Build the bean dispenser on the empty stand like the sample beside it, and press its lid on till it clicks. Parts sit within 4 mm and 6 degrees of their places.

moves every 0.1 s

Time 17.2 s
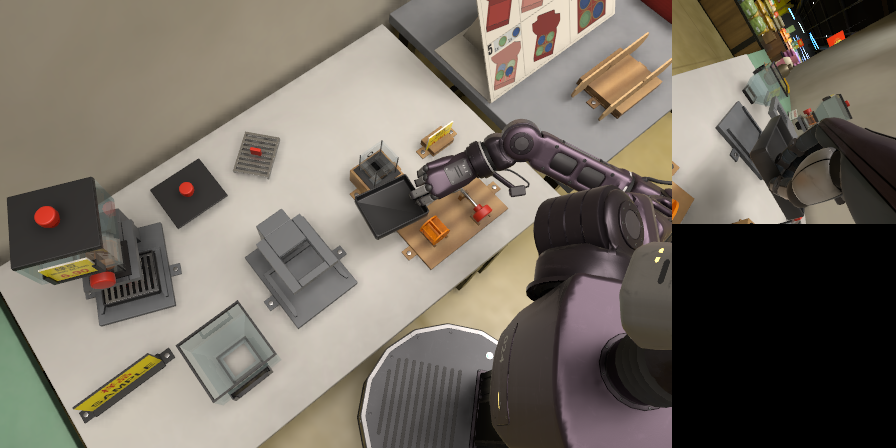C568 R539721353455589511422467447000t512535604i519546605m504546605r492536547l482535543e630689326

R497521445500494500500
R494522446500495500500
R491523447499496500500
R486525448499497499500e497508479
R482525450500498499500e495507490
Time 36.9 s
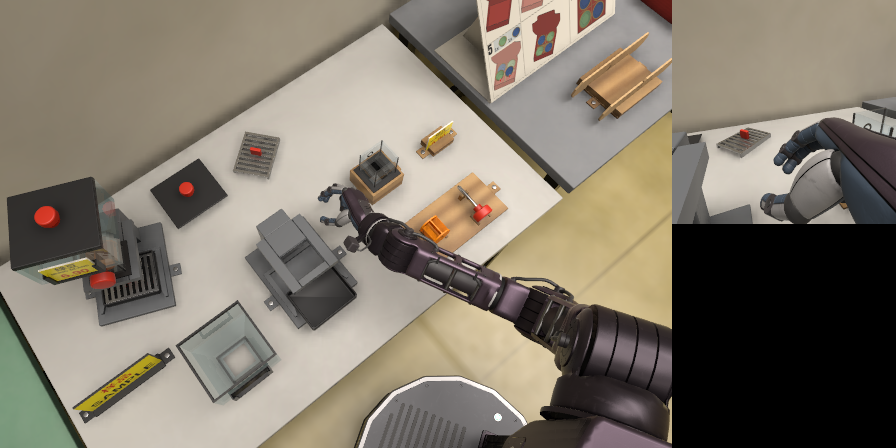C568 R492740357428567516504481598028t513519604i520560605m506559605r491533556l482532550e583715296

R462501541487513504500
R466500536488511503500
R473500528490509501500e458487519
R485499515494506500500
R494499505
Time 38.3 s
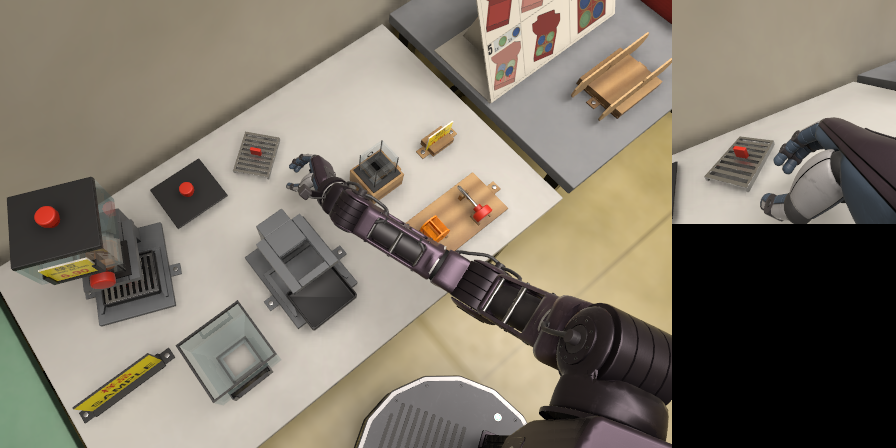C568 R478741374428567516522500598028t513519604i520560605m506559605r491533556l482532550e560710304

B508495500
B521487500
B535479500
B542474501
B542474501
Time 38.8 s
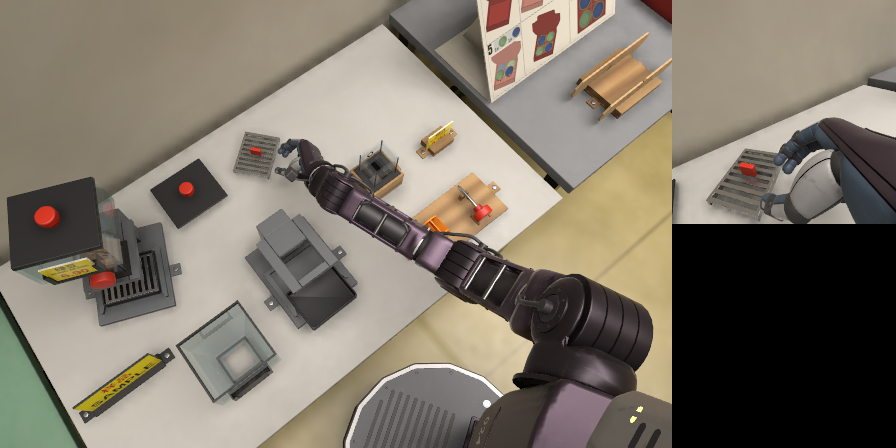C568 R470741385428567516522500598028t513519604i520560605m506559605r491533556l482532550e552710316

B535478500
B522487500
hold
hold
R502497496
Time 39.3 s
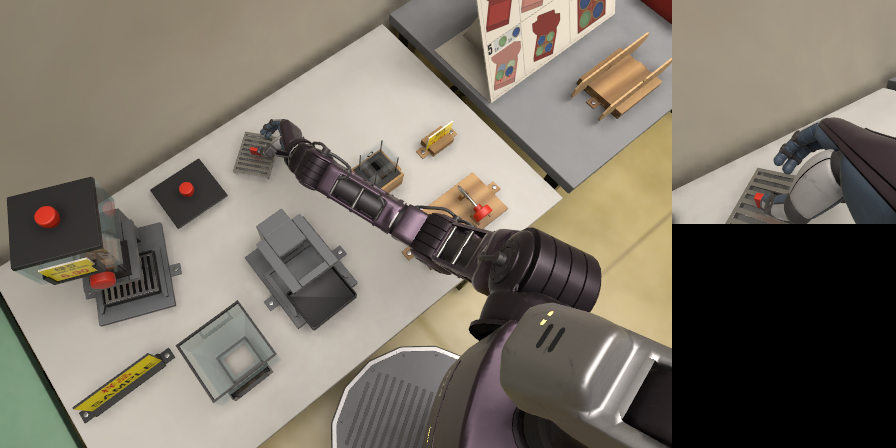C568 R462741394428567516521500598028t513519604i520560605m506559605r491533556l482532550e545710325

hold
hold
hold
hold
hold
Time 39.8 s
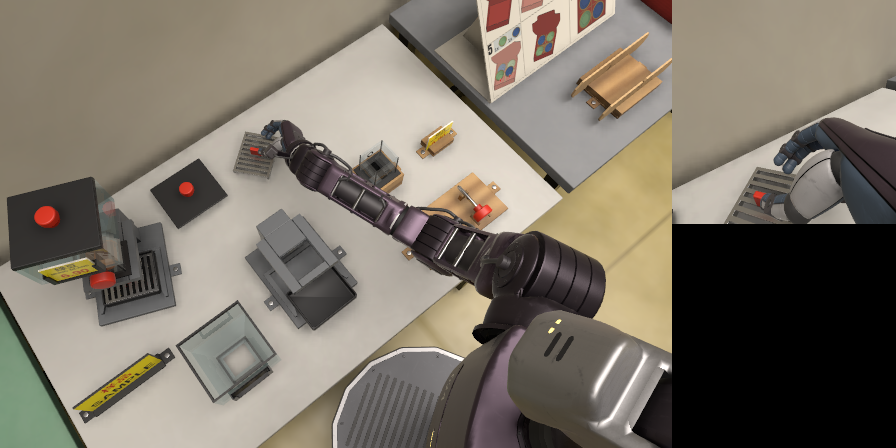C568 R462741394428567516521500598028t513519604i520560605m506559605r491533556l482532550e545710325

R495507500
R490516502
R487521502
R488521502500499500500
R490517501
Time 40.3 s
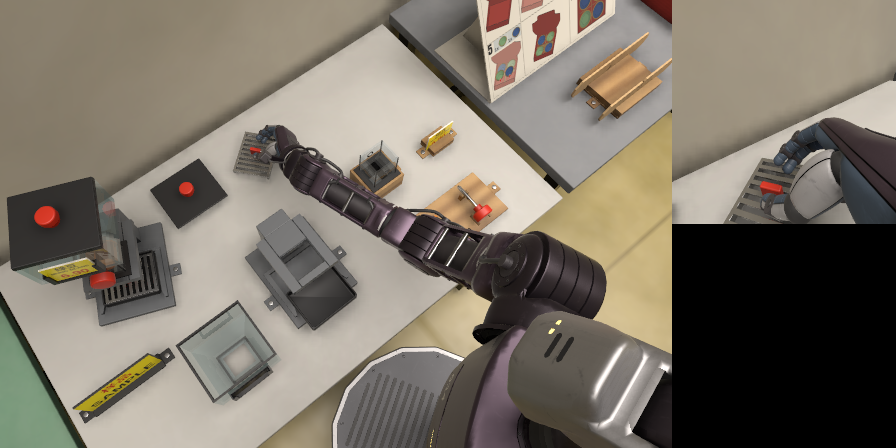C568 R458748395428567516521500598028t513519604i520560605m506559605r491533556l482532550e538709324

R492512501
R496507499
hold
R500499499
hold
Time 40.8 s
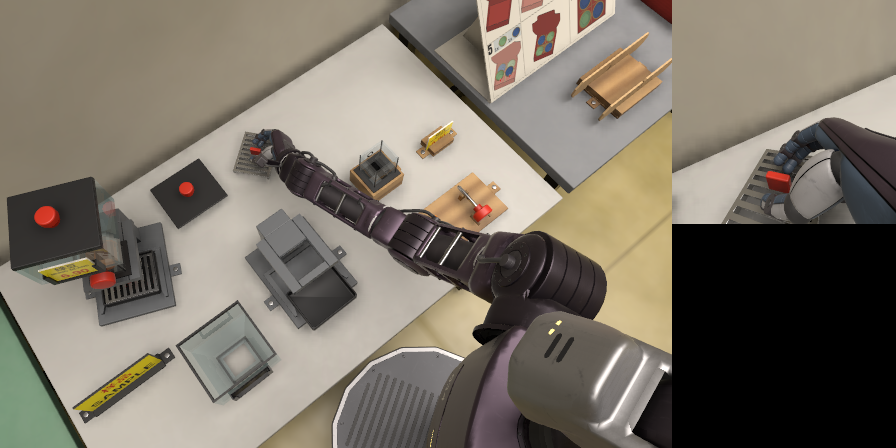C568 R456752395427567515521500598028t513519604i520560605m506559605r491533556l482532550e535708324

hold
hold
hold
R501499499
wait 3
Rt500505500i500496500m500496500
hold
Rt500505500i500496500m500496500
Rt500504500i500496500m500496500
